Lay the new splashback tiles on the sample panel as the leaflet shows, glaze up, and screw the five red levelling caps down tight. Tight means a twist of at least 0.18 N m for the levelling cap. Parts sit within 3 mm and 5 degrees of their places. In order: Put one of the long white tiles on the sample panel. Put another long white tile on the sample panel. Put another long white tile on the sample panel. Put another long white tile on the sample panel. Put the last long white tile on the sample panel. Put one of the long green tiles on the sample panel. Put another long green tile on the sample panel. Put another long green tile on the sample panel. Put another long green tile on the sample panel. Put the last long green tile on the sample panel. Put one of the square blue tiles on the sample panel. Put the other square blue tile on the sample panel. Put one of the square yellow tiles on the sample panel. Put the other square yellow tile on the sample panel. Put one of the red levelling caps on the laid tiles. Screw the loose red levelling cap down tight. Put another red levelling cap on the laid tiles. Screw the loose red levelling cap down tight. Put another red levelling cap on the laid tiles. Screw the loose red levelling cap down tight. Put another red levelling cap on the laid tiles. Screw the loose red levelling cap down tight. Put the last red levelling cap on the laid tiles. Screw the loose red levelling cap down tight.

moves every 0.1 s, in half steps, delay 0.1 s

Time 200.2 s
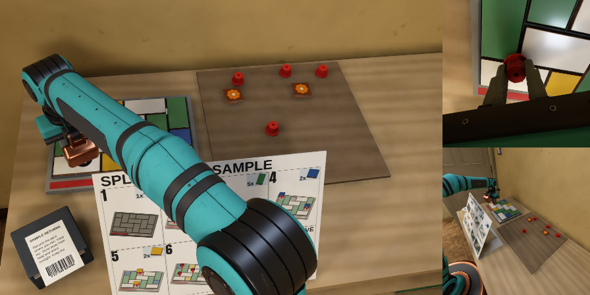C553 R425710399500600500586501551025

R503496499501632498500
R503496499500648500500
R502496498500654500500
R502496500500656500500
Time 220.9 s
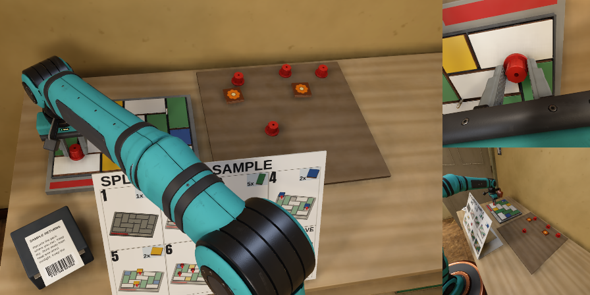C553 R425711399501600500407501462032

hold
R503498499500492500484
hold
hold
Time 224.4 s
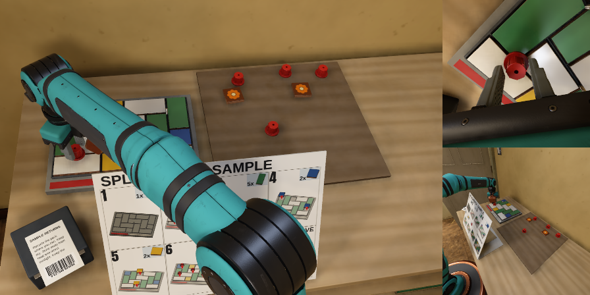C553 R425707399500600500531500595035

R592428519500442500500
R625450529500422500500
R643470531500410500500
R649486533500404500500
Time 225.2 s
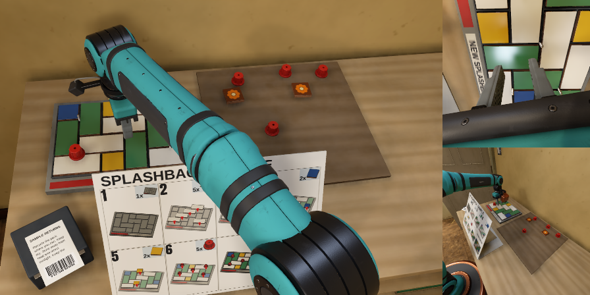C553 R461696407499600499453500588035

R656498534501402498500
R654498534501402498500
R654498534501402499500
R654498533502402499500
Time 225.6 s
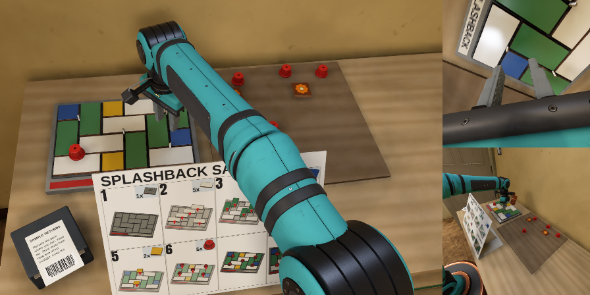C553 R484696413500600499415500552035

R654496534502402499500
R653496533500402500500
R653498533500400500500
R652498532500400500500
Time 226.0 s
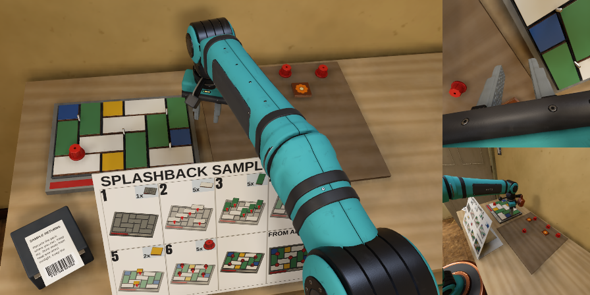C553 R508696418500600500400500503035

R651500532502402500500
R649506532502404500500
R642516530501408498500
R622536528501422498500
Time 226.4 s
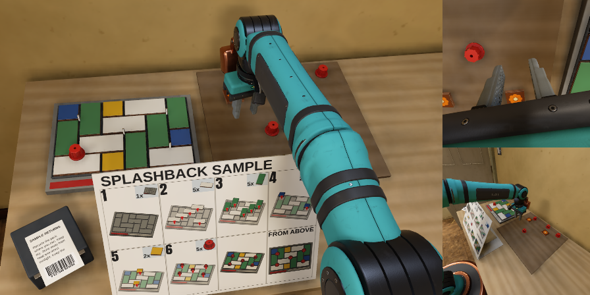C553 R531696423499600500412499452035

R596552520501438498500
R561554513501460498500
R533546506501476499500
R514528500
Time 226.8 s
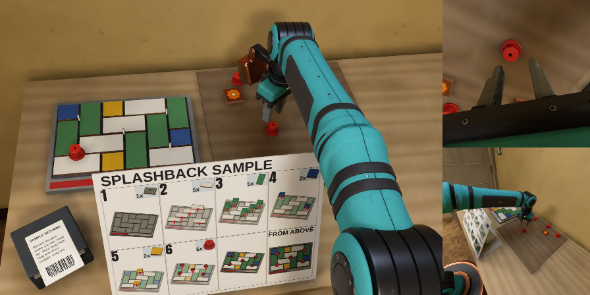C553 R545704427500600500432500427035

hold
hold
hold
hold
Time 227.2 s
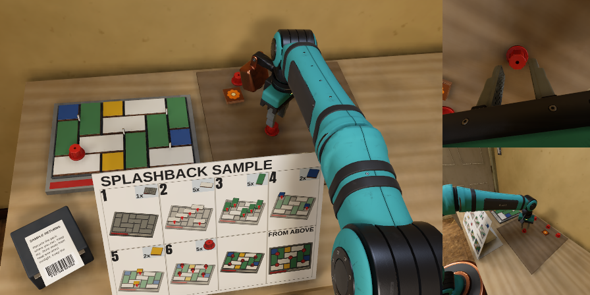C553 R546707427500600500434500425035

hold
hold
R497498497
R495498497
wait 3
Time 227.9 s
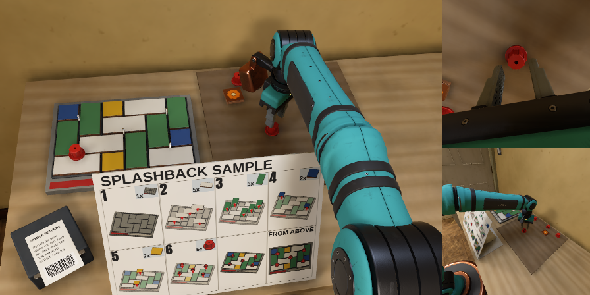C553 R546707427500600500434500425035

hold
R500506497
R500518497
R500530497
R499536498
R499536498
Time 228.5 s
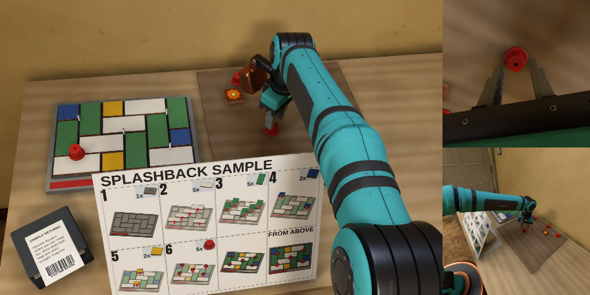C553 R546710427500600500434500425035

R499532498
R500524497
R500514497
R500506497
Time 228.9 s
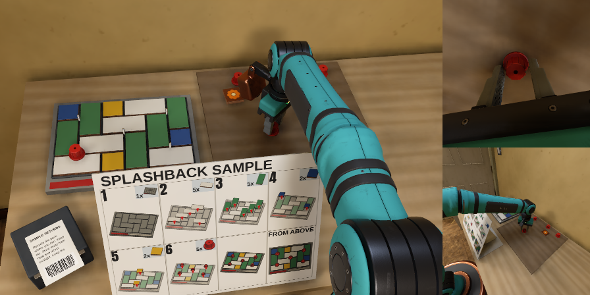C553 R546715427500600500434500425035

hold
hold
R499498498500500500480
hold
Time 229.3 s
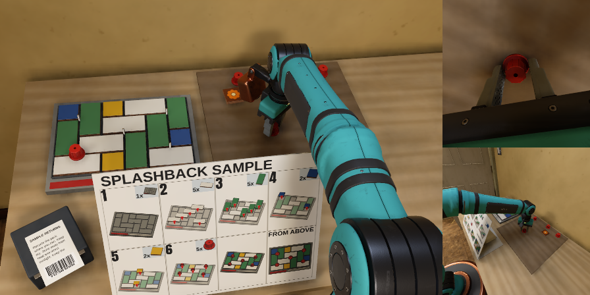C553 R546716427500600500434500425035

hold
hold
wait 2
R500484500
R500468500
